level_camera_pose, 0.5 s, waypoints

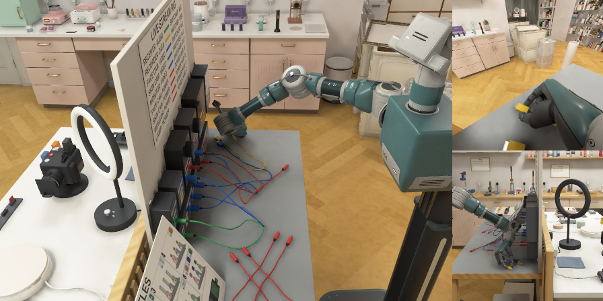R -7 958 1479, -31 80 52, 86 -1 51, 6, tips 17 32 126, 15 61 126, 6 43 74, -10 40 66, -21 39 60. Base. Camera 972, -2 58 81, 100 3 0
R498739620469580552586499551006t500500500i500500500m500500500r500500500l500500500 B500500500

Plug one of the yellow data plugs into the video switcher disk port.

R498740620470580552586499551000t501527488i504476489m500500495r500500495l501501496 B500500499
